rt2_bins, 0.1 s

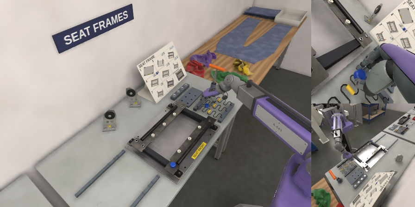R 635 -282 97, 1 -1 -100, 97 26 1, 18, tips 15 29 122, 25 61 123, 6 63 123, -8 28 64, -17 31 56. Base. Camera 271 643 999, 48 -56 -68, -79 -62 -4

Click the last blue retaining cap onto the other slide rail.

0 117 142 130 128 127 133 246 128 128 128 128 128 128 128 128 128 128 128 128 128 128 128 128 128 128
